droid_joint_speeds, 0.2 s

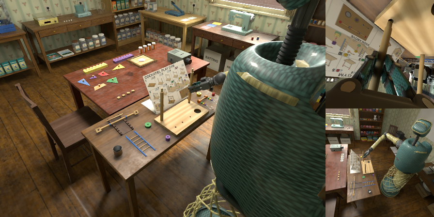R joints 32 83 114 112 -149 -3 40, 679 -443 162, 75 43 -51, -50 87 0, 21. Torso joints 804. Base. Camera -87 604 977, 56 -55 -62, -70 -72 0

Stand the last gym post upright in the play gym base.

[-0.14, -0.04, 0.12, -0.04, -0.06, 0.01, 0.02, 1.00, 0.000, 0.000, 0.000, 0.00]
